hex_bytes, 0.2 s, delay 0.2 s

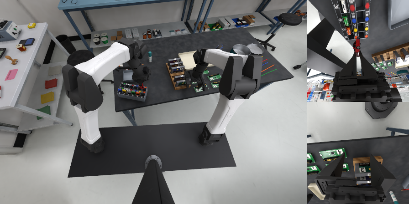R 277 605 398, -1 100 -1, -100 -1 -3, 75. L -81 528 391, 34 94 -6, 21 -1 98, 11. Camera 685, 0 90 44, 100 0 0

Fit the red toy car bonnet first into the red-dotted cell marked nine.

8007FF8008008008000009C38247BE7EE8177FAE46
